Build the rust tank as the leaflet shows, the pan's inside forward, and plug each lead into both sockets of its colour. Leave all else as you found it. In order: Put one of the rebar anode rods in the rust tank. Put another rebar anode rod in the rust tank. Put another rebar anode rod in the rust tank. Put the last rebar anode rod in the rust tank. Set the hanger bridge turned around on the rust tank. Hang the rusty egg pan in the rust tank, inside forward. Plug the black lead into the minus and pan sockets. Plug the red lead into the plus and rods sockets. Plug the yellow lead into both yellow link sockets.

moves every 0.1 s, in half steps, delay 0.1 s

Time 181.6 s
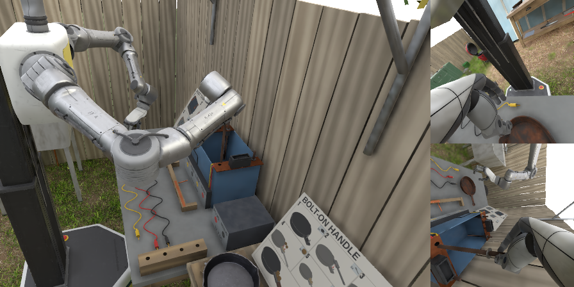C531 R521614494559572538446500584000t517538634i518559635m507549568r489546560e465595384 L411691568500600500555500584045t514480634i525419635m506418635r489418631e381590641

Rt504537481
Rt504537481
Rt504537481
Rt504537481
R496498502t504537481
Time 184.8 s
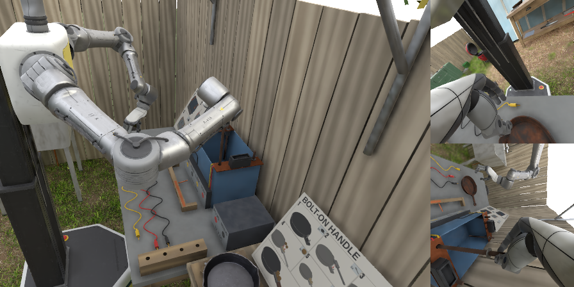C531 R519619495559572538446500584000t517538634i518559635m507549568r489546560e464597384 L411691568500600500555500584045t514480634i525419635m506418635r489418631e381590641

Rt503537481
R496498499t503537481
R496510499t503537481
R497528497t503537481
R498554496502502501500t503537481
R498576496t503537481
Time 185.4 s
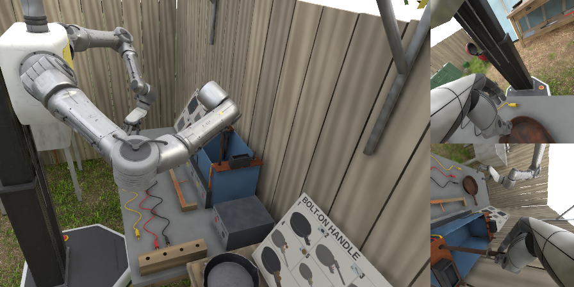C531 R519623495559572538446500584000t517538634i518559635m507549568r489546560e464599384 L411691568500600500555500584045t514480634i525419635m506418635r489418631e381590641

R498592493502500501500t503537481
R498600493503500500500t503537481
R498602493503500500500t503537481
R497600495t503537481
R497586495503500500500t503537481
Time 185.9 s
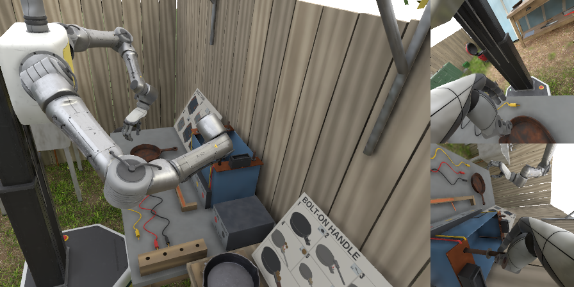C531 R520649493558572539446498584000t517538634i518559635m507549568r489546560e458613385 L411691568500600500555500584045t514480634i525419635m506418635r489418631e381590641

R495568496t503537481
R497546497t503537481
R497532497t503537481
R496516499t503537481
R496504499t503537481
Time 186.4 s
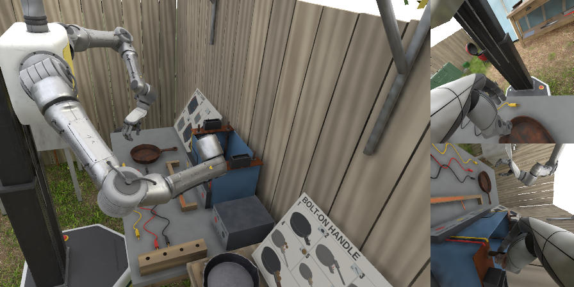C531 R520664493558571540446496584000t517539634i518559636m507549568r489546560e453623387 L411691568500600500555500584045t514480634i525419635m506418635r489418631e381590641

Rt503537481
Rt503537481
Rt503537481
Rt503537481
Rt503537481
R498496499t503537481
Rt503537481
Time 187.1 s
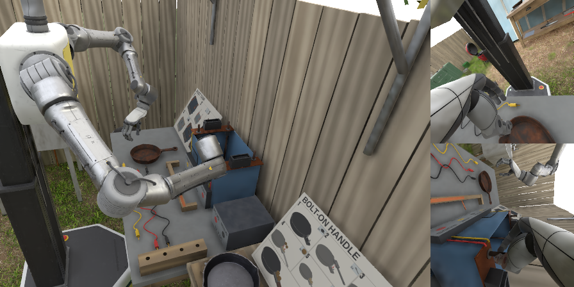C531 R520664493558571540446497584000t517539634i518559636m507549568r489546560e453624387 L411691568500600500555500584045t514480634i525419635m506418635r489418631e381590641

Rt503537481
Rt503537481
Rt503537481
Rt501524491i504475489
Rt500504499i501496499 L498498499
R497496497t500499500i499500500 L500498497
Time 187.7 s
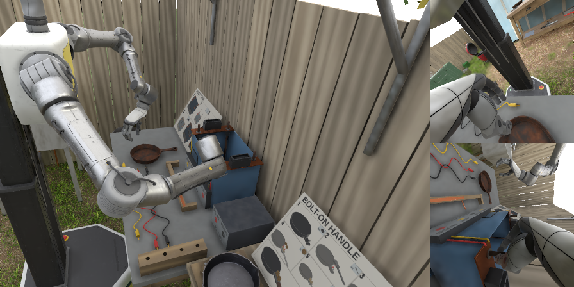C531 R520664493558571540446497584000t517539634i518560636m507549568r489546560e453624387 L411691568500600500555500584045t514480634i525419635m506418635r489418631e381590641

R497494497i499500499
Rt500500499i500500499 L500500497
Rt500500499i500500499
R494492500t500497500i500503500 L504500495500502500500
R491482498t499492500i499509499m500500502r500498504 L513500488501506498500
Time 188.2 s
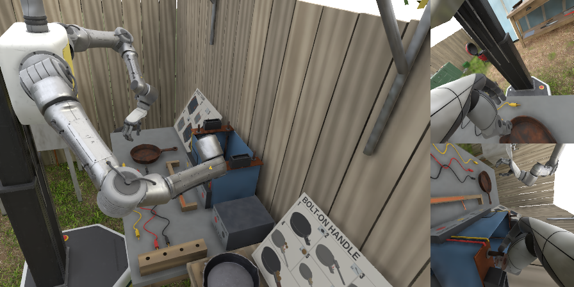C531 R520664492558571540446497584003t516536633i517563636m507549568r489546560e453623387 L411691568500600500555500584045t514480634i525419635m506418635r489418631e381591641

R487468494t499491501i499511500m500499508r500497507 L528504476504512495500
R481448489t499495501i499507500m500499506r500497507 L549508458506520492500
R475434476m500499508r500499506 L566510443508528491500
R469434456t500501500m500500506r500500505 L577510434508532491500
R469446434 L581510432506532490500e602520424
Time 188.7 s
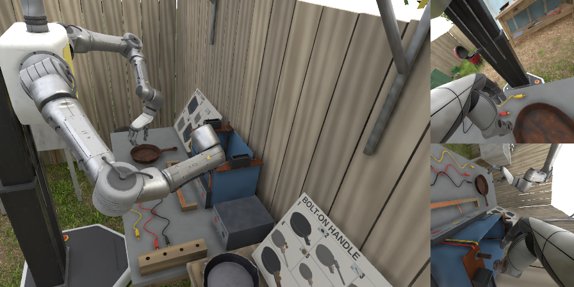C531 R515652489558571539446497584015t515528634i516573635m507547576r489543569e453616381 L424693558505600504568494573045t514480634i525419635m506418635r489418631e395595634

R472466416 L581512432508532488500e595514418
R474484407e442484445 L581512432508532488500e589514413
R476494404e438488450 L580512434508532488500e580514408
R478496405e438486453 L578516435508530488500
R478494405e438480455 L577520440506526490500
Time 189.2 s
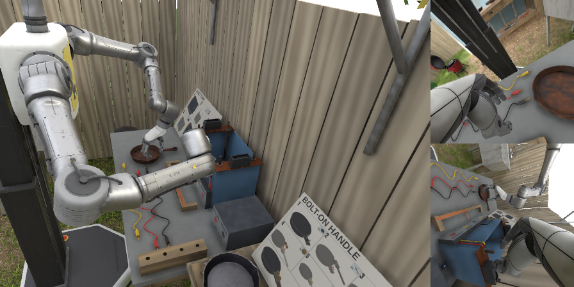C531 R509645466558571540446497584015t515529634i516573635m507547579r489543571e439608365 L446697540516598507586483549045t514480634i525419635m506418635r489418631e419599612

R476496404m500500501e437482460 L569530446506522492500
R476496404e436484464 L563538454504516493500
R477496407e439486470 L554546462502510494500
R479496417 L544550469
R483496430 L536548476
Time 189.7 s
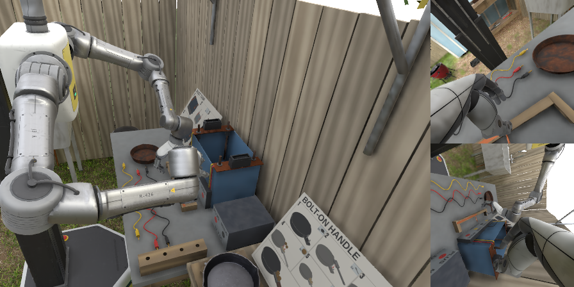C531 R503644441558571540446496584015t515529634i516572635m507547580r489543571e421602354 L464707527521597508591477534045t514480634i525419635m506418635r489418631e431606588

R489498448 L527540484500500497500
R492500467 L519526490
hold
L499502502
hold
